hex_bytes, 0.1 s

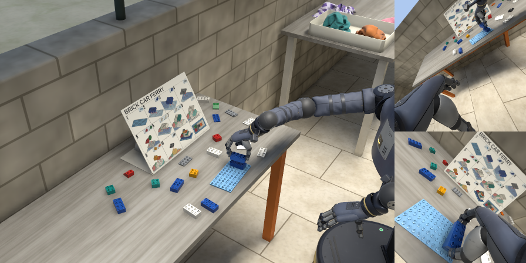R 172 1101 1405, 0 100 0, -90 0 43, 57, tips 15 9 125, 24 81 125, 7 81 125, -10 43 56, -22 42 51. L 449 1014 921, 0 100 0, 91 0 -41, 96, tips 15 12 123, 21 -106 124, 4 -106 125, -13 -107 122, -28 -104 102. Base. Camera 1177, 0 57 82, 100 0 0

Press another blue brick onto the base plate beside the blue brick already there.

83380B85580081884F8ED800800800800800800800800800800800800800800800800800800800800800000800800800800800800800800800800800800800800800800800800
